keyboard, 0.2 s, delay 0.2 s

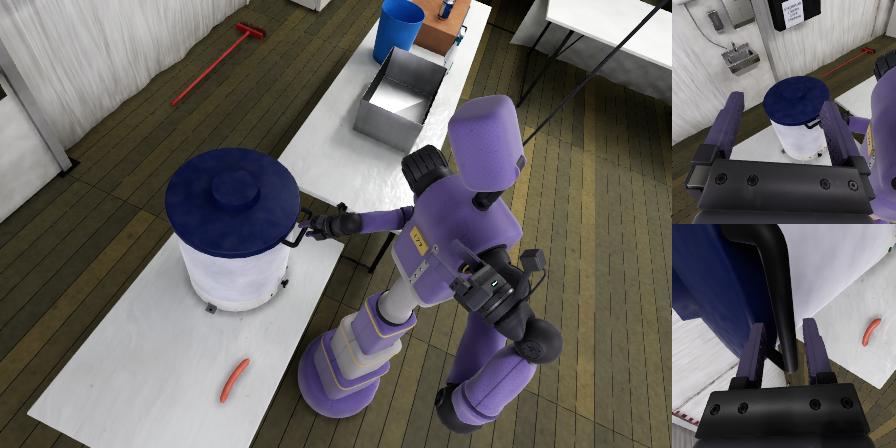R 98 1044 658, -67 70 25, 65 72 -26, 32. L 277 510 302, -63 7 78, 75 33 57, 68. Camera 1552, 15 82 55, 98 -18 0

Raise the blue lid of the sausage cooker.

R> a2 f2 w1
